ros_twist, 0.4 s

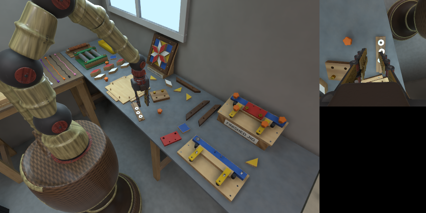R 471 -15 106, 1 -1 -100, -93 38 -2, 34. Base. Camera 3 -594 820, 51 48 -71, 68 -74 -1

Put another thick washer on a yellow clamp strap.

twist: {linear: {x: -0.017, y: 0.129, z: -0.074}, angular: {x: 0.02, y: 0.01, z: -0.03}}
gripper: {position: 0.034}
cmd_vel: {linear: {x: 0.000, y: 0.000}, angular: {z: 0.000}}
